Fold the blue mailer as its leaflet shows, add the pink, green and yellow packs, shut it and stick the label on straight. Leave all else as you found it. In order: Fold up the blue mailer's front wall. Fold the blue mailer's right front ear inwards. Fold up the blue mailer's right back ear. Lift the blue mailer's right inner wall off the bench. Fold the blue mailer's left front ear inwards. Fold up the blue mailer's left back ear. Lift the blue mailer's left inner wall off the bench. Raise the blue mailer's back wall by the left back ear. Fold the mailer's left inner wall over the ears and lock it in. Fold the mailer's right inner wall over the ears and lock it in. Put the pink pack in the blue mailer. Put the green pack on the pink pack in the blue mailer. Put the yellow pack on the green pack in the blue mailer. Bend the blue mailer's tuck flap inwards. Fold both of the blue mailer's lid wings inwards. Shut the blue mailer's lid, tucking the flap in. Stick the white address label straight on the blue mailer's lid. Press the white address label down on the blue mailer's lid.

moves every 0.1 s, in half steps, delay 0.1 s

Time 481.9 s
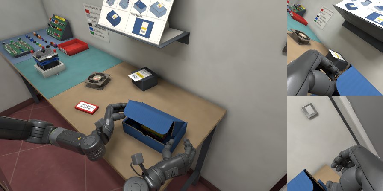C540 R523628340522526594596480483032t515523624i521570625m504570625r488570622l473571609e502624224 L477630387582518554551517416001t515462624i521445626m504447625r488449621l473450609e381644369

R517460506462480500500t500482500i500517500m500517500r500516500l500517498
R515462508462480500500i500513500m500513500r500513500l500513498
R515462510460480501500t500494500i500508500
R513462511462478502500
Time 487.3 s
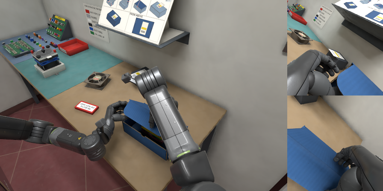C540 R506621362490598486558518580071t515504625i521590625m504590625r488590622l472591608e519591277 L477630387583519553550517415028t515475624i521432625m504432625r488432622l473430609e381644369

L435496496t500491498i500504499m500502499e440524487
R496502498504500496500t500499500r500497500l500498501 L427488513t500497500i500501500m500501500e426522490
R496506498513500490500t500506500i500496500m500498500r500494500l500495501 L419482528t500501500
R496510496518500486500 L431480530505502505500i500499501
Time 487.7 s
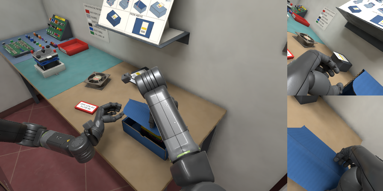C540 R506621362490599486558517580071t515504625i521589625m504590625r488590622l472591608e519591277 L466630385583519553550517415021t515470623i521434625m504433625r488432622l473430609e370647368

R497512494522500483500t501507500i500496500r500496500l500496500 L458484523510506517500
R495516495524500483500t501506500i500495500m500497500r500497500l500497500 L482486516515510528500
R495518495524500483500i500494500m500496500r500496500l500497500 L493488511518512532500
R495520495526500481500t501505500i500494500m500496500r500496500l500497500e502520464 L493488511518512534500e483472540
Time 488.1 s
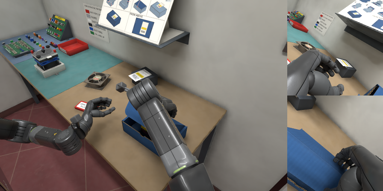C540 R506623362500600500559499581063t515509625i521586625m504588625r488584622l473585609e520595271 L456627390582525551545526415026t515474624i521433626m504432625r488432622l473430609e360645373

R495518495526500481500t501505500i500495500m500496500r500496500l500497500 L493488511516512534500e483470540
R495520495526500481500t501506500i500495500m500497500r500497500l500497500 L491486511516512532500e482468538
R495518495524500483500t500506500m500497500r500497500l500497500 L491488509516512532500
R497520494522500483500t500506500i500495500m500497500r500497500l500496500 L493490511518512534500
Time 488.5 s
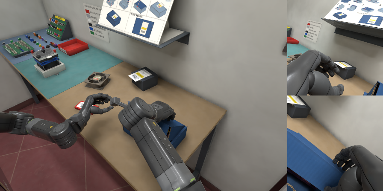C540 R506626362512598517557479579055t515512625i521582625m504583625r488579622l473581609e520599264 L455626392579538548530544416026t515474624i521433626m504432625r488432622l473430609e356640380

R498518496522500483500i500495500m500496500r500496500 L493488511518512534500
R498522496520502484500t501505500i500494500l500497500 L493488511516510532500
R495524495520502484500t501506499m500496500r500497500l500497500 L493488511516512532500e488466532
R495526493517500488500t501506499i499495500r500497500l500497500 L495490511516512532500e488462532
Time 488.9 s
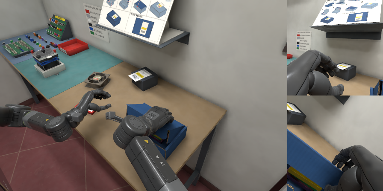C540 R505629362523592532554461575048t515516625i521578625m504579625r488575622l473577609e519604259 L453624394573550547511559420026t515474624i521433626m504432625r488432622l473430609e353634386

R495528493511500493500t501507499i499495500m500497500r500497500l500497500 L493488511518512534500e488462532
R495522493502500500500t501503500i500498500m500499500r500499500l500499500 L493488511518512534500e491464527
R495516493491500507500t500499500i500501500m500501500r500501500l500502500 L495490511518512534500e491464527
R497508492483500512500 L495490511516512532500
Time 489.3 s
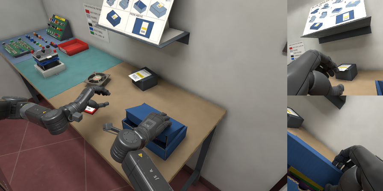C540 R504633361528588539551452571044t515517624i521576625m504577625r488573622l473574609e518609255 L452623396564560548491568427026t515474624i521433626m504432625r488432622l473430609e350627392

R497504494480500514500t499499500i500501500m500502500r500502500l500503500 L495488509516512532500
R497504494480500514500m500499500l500501500 L495492507513508527500
R497504494480502514500t500501500m500499500r500501500l500501500
R497506494481502512500t500496500i500505500m500504500r500507500l500507500
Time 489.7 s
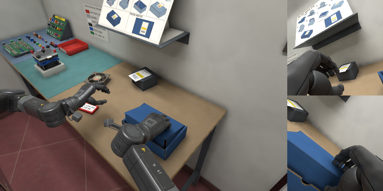C540 R503634359521593529554464576052t515513625i521579625m504581626r488575622l473577609e518606257 L451621398554568550471571436026t515474624i521433626m504432625r488432622l473430609e349621396

R497506492481500512500t500494500i500507500m500505499r500511500l500508500
R497504492481500512500t500495500i500507500r500509500l500509500 L500496500500500500500
R497504494482500514500t500496500i500507500m500506500r500507500l500504500
R497508494482500514500t500496500i500506499m500505500r500505500l500503500e504484514
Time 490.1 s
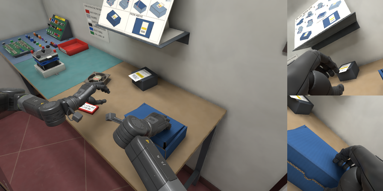C540 R502635358513598518557478579063t515508625i521586625m504587625r488585622l473585609e519604260 L451621398553568550469571436026t515474624i521433626m504432625r488432622l473430609e349620396

R497508494483500512500t500496500i500506499m500506500r500504500l500502500
R497508494483500512500t500495500i500504500m500507501r500505499l500505499
R495508495482500514500t500496500i500501501m499506501l500506498
R497510494483500512500t500495500i500502501m499507501r500505500l500506498
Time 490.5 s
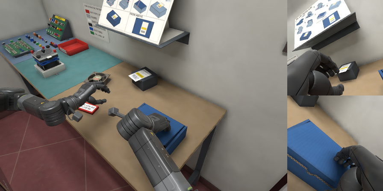C540 R502636357506599508558490581072t515505625i521592625m504591624r488589622l473589609e520602262 L451621398553568550469571436026t515474624i521433626m504432625r488432622l473430609e349620396

R498512496487500510500
R498512496491500507500
R500512498
R500510498m500501500
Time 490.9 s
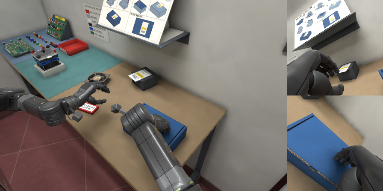C540 R501638355499600498558502581082t515499625i521595626m504597625r488595622l473594607e519601265 L451621398553568550469571436026t515474624i521433626m504432625r488432622l473430609e349620396

hold
Rm500500501
Rm500499501
Ri499499500
R500508498m500498502
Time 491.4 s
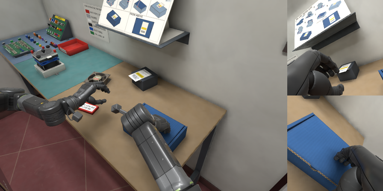C540 R501639356499600498558502581081t515499625i521594626m504597625r488595622l473594607e519601264 L451621398553568550469571436026t515474624i521433626m504432625r488432622l473430609e349620396

hold
Rm500497502 L502500498
Rm500497501
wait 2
R500490496m500497501 L510502533511506491500
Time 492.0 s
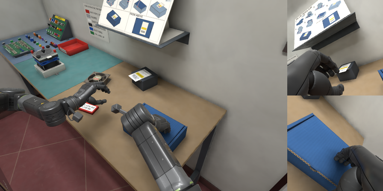C540 R501638356499600498558502581081t515499625i521594626m504596625r488595622l473594607e519601264 L451621398553568550469571436026t515474624i521433626m504432625r488432622l473430609e349620396

R502472498496498502500t500502500i500499500r500498500l499497501 L518508570524512479500e452482504
R513466505500486502500t500507500i500493500m500492500r500492500l499492502 L524514600531516474500e446478504
R525470511502472500500t500511500i500490500m500489499r500489500l500488502 L525516608531516476500e464484502
R535478510504462500500t500511500i501490500m500489499r500489500l500490500 L527516614530518484500e482488502
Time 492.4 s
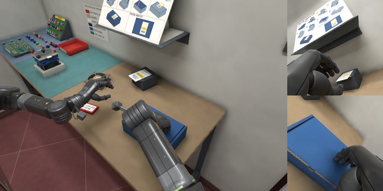C540 R502635356498600497556503583076t515501625i520592626m504592626r488593622l473589609e520600265 L454622409562556555474581447026t515474624i521433626m504432625r488432622l473430609e343618397

R540480511504458500500t500510500i501490500m500488500r500488500 L532514615527518491500e499488506
R540480511504458500500t500510500i500489500m500488500r500488500l499493499 L532510617520516502500e512482513
R538480512504460500500t500510500i500489500m500488500r500488500l499490500 L532510617513516511500e522478516
R536482512504460500500t500510500i500487500m500487500r500488500l500489500 L534516617505516522500e531472521
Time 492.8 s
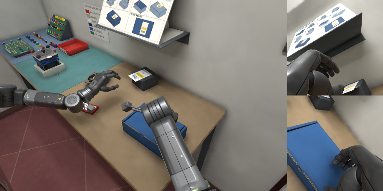C540 R509631358499600499532502595049t515514625i521579626m504577626r488577622l473578609e521597260 L461625431572542555474590465026t515474624i521433626m504432625r488432622l473430609e342615398

R538482512506460499500t500510500i500493500m500495500r500494500l500495500 L535528609497514529500e543470521
R538482512506460499500t500509500i500493500m500494500r500495500l500496500 L535552578488510534500e550474518
R539480509506460499500t500504500 L532570549482504534500e552478514
R537482510504458500500t500503499i500496499m500498499 L520556520487502524500
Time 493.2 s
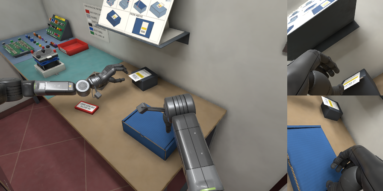C540 R516628361499600501506499600026t515526625i521567626m504567626r488567622l473569609e522595260 L467631452569554549456584468026t515474624i521433626m504432625r488432622l473430609e349610402

R538482512504458498500t501512497i500492498m500496499 L507524507493500511500
R536480512504460498500t500502500i500500499m500500499 L498502500
R534482512504462498500i500502500m500500501 L498496498
R523486507504474500500i500504501m500502501
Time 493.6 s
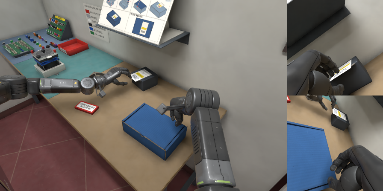C540 R524625364499600504479496598012t516534623i521560624m504563625r488565622l472567609e521594264 L469639454563564544448577463026t515474624i521433626m504433625r488432622l473430609e353609403

hold
R500498498t500499500
Rt500499500
hold
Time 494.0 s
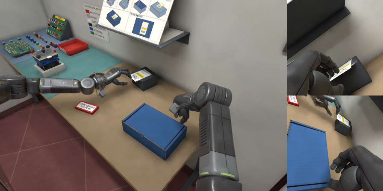C540 R527624365498600505468495594020t515530625i521565625m504565626r488565622l472567609e521593267 L469639454563564544448577463026t515474624i521433626m504433625r488432622l473430609e353609403

hold
L515498508
L530498517
L541498521
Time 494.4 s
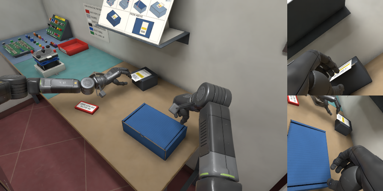C540 R527624365498600505468495595020t515529624i521565625m504565626r488565622l472567609e521594267 L470639455563564544448577463026t515474624i521433626m504433625r488432622l473430609e354609403

L539498520
L525498511
L508496503500498500500
hold
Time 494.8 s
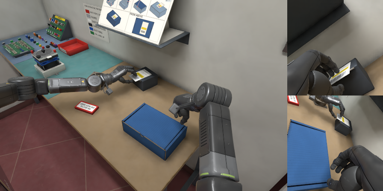C540 R527624365498600505468495595020t515529624i521565625m504565626r488565622l472567609e521594267 L477639459563564544448577463026t515474624i521433626m504432625r488432622l473430609e363611402

Lt500497500i500504500m500502500r500503500l500503500
Lt500495500i500506500m500505500r500505500l500505500
Li500506500r500505500l500505500
L500498498t500496500i500506500m500505500r500505500l500505500
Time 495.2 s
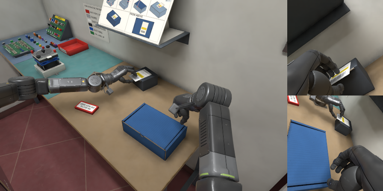C540 R527624365498600505468495595020t515529624i521565625m504565626r488565622l472567609e521593267 L477639459562564544448576462022t515472624i521436626m504434625r488435622l472433609e363610402

Lt500496500i500506500m500505500r500505500l500505500
Lt500496500i500506500m500505500r500505500l500505500
Lt499496500i500507499m500505500r500505500l500505500
Lt499496500i500507499m500505500r500505500l500505500
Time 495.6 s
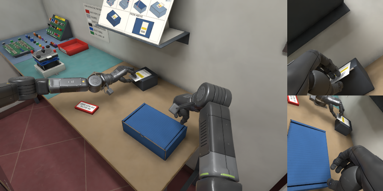C540 R527624365498600505468495595020t515529624i521565625m504565626r488565622l472567609e521594267 L477639459562564544448577462010t516467624i521443626m504441625r488441622l472439609e363610402

Lt500495500i500501499m500505500r500505500l500505500
Lt500494500m500503500r500505500l500505500
Lt500495498i500504499m500501499r500506500l500506500
Lt501491497i500506499m500502498
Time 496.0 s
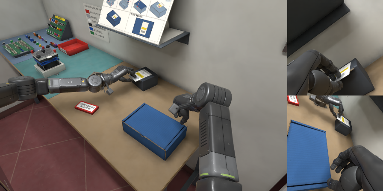C540 R527624365498600505468495595020t515529624i521565625m504565626r488565622l472567609e521594267 L477639459562564544448577462006t515466625i521445625m504444626r488447622l472445609e363610402

Lr500502499
Lt501491497i500506498m500502499r500502499
Lr500503499
Lt501491497i499506498m500502500r500502499
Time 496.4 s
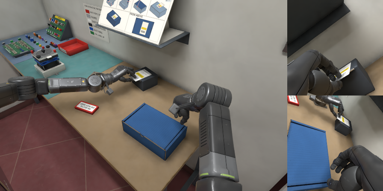C540 R527624365498600505468495595020t515529624i521565625m504565626r488565622l472567609e521594267 L477639459562564545448577463003t515464625i521447626m504445625r487449622l472450609e363610402

Lt501490497i499506498r501503499
Lt501489497i499507498
L500490500t501488496i499507497m501503499
L500468500t501487496i499508497
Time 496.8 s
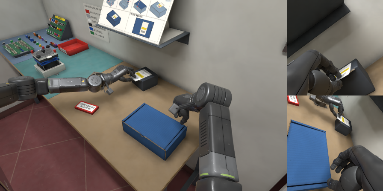C540 R527624365498600505468495595020t515529624i521565625m504565626r488565622l472567609e521594267 L477639459563564545448577463002t515464624i521447626m504446625r488449622l472450609e363610402

L500444500t501486495i499509496m500504498l500501500e494450519
L498426498i499509497r500504498e491436523
L497412492t501490497r500501499e489430523
L500404484e490430519
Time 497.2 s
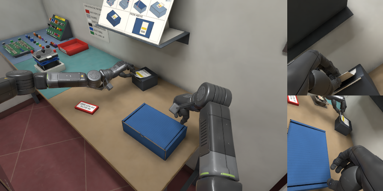C540 R527624365498600505468495595020t515529624i521565625m504565626r488565622l472567609e521593267 L478630459562564544448577462000t515459623i521449625m504447624r488452621l472450609e361603405

L509418461502498500500i500509496e493442513
L520448427504496498500e509466507
L526482398504492496500e516494500
L531494384503492494500e528512497
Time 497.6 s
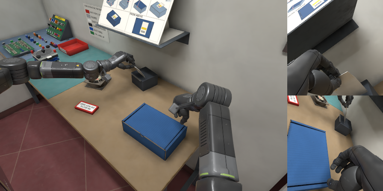C540 R527624365498600505468495595020t515529624i521565625m504565626r488565622l472567609e521593267 L479616452562563546449577462000t515460623i521449625m504447624r488452621l472451609e360592408

L530502380504492496500e539520493
L530504380505492495500e549524490
L530502380505492495500e557528485
L530502380505492495500e566532480
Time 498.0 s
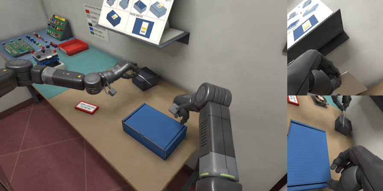C540 R527624365498600505468495595020t515529624i521565625m504565626r488565622l472567609e521594267 L485615433561561550453579462000t515460623i521449625m504447624r488452621l472451609e366595407

L530502380504492496500e572532476
L530502382504492496500e579532471
L530502382503492494500t501491497m501504498e584534462
L530502382505492493500e585534454
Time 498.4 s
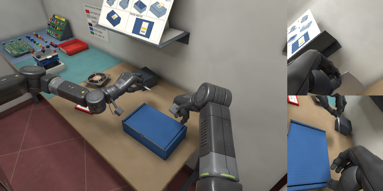C540 R527624365498600505468495595020t515529624i521565625m504565626r488565622l472567609e521594267 L492616407560557556458582462000t515459623i521449625m504447624r488452621l472451609e380601403

L530502380505492495500e588532445
L528502380505492495500e590530439
L528504380504492496500e591530431
L529502384504492496500e585528422
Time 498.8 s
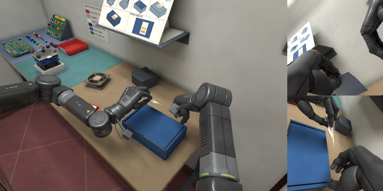C540 R527624365498600505468495595020t515529624i521565625m504565626r488565622l472567609e521593267 L498617384559553561463585462000t515460623i521449625m504447624r488452621l472451609e397607393

L523502405504494496500e569520432
L510498448
L500500486
hold
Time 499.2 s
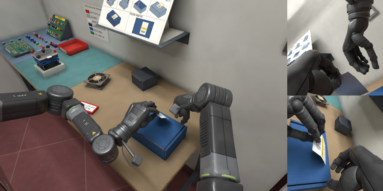C540 R527624365498600505468495595020t515529624i521565625m504565626r488565622l472567609e521594267 L503618366558550565467587463000t515460623i521449625m504447624r488452621l472451609e410611381

hold
hold
hold
hold
